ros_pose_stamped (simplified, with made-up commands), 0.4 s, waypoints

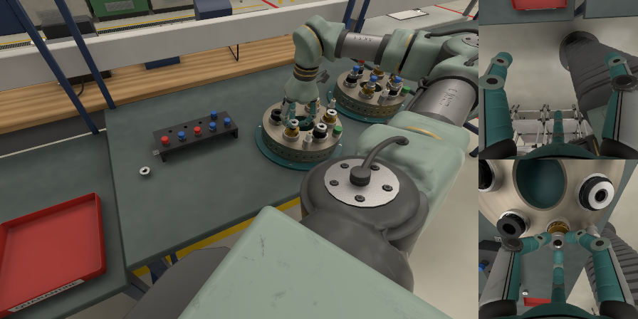R 267 -605 133, 0 -1 -100, -67 74 -1, 25, tips 0 -20 145, 18 10 146, -17 11 145. L 355 126 364, 0 0 -100, 0 -100 0, 142, tips 0 82 147, 71 -41 147, -71 -41 147. Base. Head -53 49. Camera 71 -65 582, 40 -53 -75, -80 -60 0
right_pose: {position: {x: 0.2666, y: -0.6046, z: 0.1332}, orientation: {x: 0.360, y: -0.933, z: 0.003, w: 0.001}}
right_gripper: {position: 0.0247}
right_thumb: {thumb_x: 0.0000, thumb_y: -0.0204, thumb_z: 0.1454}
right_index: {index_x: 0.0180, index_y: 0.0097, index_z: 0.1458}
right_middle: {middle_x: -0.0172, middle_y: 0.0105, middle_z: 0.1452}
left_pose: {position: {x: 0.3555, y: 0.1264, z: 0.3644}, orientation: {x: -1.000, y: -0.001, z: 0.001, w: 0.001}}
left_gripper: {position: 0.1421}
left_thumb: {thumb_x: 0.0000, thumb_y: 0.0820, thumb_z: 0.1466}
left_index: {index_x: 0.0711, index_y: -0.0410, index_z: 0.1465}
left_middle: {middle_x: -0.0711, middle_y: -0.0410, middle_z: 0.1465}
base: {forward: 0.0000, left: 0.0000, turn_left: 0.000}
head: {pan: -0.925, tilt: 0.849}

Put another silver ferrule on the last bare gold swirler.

right_pose: {position: {x: 0.2666, y: -0.6046, z: 0.1252}, orientation: {x: 0.401, y: -0.916, z: 0.003, w: 0.001}}
right_gripper: {position: 0.0106}
right_thumb: {thumb_x: 0.0000, thumb_y: 0.0076, thumb_z: 0.1285}
right_index: {index_x: -0.0166, index_y: -0.0124, index_z: 0.1168}
right_middle: {middle_x: 0.0159, middle_y: -0.0094, middle_z: 0.1194}
left_pose: {position: {x: 0.3554, y: 0.1265, z: 0.3646}, orientation: {x: -1.000, y: -0.001, z: 0.001, w: 0.000}}
base: {forward: 0.0000, left: 0.0003, turn_left: 0.001}
